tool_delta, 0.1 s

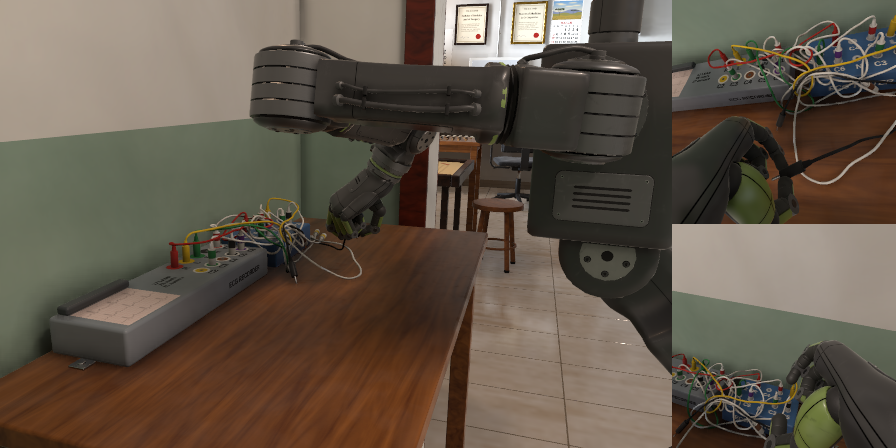R 50 113 1142, -50 76 -42, -86 -39 33, 22, tips 16 22 107, 16 73 108, 6 43 75, -10 40 66, -21 39 59. L 38 255 952, 13 94 30, 98 -17 10, 1, tips 18 -35 106, 20 -56 107, 7 -45 63, -10 -42 56, -22 -42 51. Base. Camera 333, 0 23 97, 100 -1 0

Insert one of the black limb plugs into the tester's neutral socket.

R505500508500500500499t500500500i500500500m500500500r500500500l500500500 L513484488481508522499t501492496i501509495m500500500r500500501l500500500 B500500500
